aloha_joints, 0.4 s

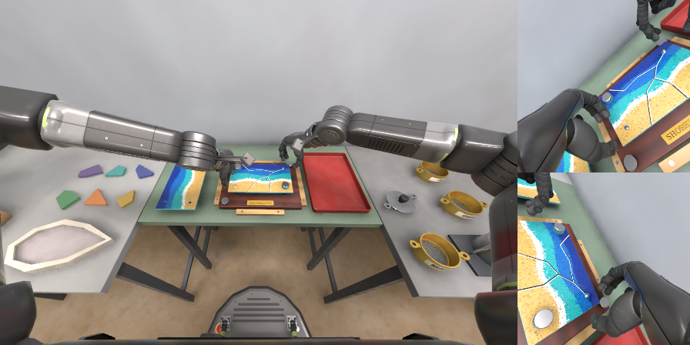R joints 96 42 -99 101 73 -49 31, 529 -112 94, 0 0 -100, 82 58 0, 38, tips 15 20 124, 24 73 125, 7 73 125, -10 41 65, -22 40 59. L joints 116 34 -122 121 57 -60 93, 452 100 96, -1 1 -100, -99 11 1, 38, tips 15 -21 125, 24 -73 125, 6 -74 125, -10 -40 66, -21 -39 59. Torso joints 297. Base. Head 0 46. Camera 91 0 525, 66 0 -75, 0 -100 0
[2.024, 0.592, -2.136, 2.114, 1.003, -1.054, 1.620, 0.40, 0.015, -0.021, 0.125, 0.024, -0.073, 0.125, 0.006, -0.074, 0.125, -0.010, -0.040, 0.066, -0.021, -0.039, 0.059, 1.668, 0.739, -1.732, 1.762, 1.274, -0.863, 0.535, 0.39, 0.015, 0.020, 0.124, 0.024, 0.073, 0.125, 0.007, 0.073, 0.125, -0.010, 0.041, 0.065, -0.022, 0.040, 0.059, 0.297, 0.000, 0.000, 0.000, 0.000, 0.806]

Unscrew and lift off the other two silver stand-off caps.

[2.094, 0.640, -2.277, 1.935, 1.392, -0.507, 0.663, 0.40, 0.015, -0.021, 0.125, 0.024, -0.073, 0.125, 0.006, -0.074, 0.125, -0.010, -0.040, 0.066, -0.021, -0.039, 0.059, 1.664, 0.704, -1.717, 1.918, 1.000, -1.120, 1.128, 0.39, 0.015, 0.020, 0.124, 0.024, 0.073, 0.125, 0.007, 0.073, 0.125, -0.010, 0.040, 0.065, -0.021, 0.039, 0.060, 0.295, 0.000, 0.000, 0.000, 0.000, 0.806]
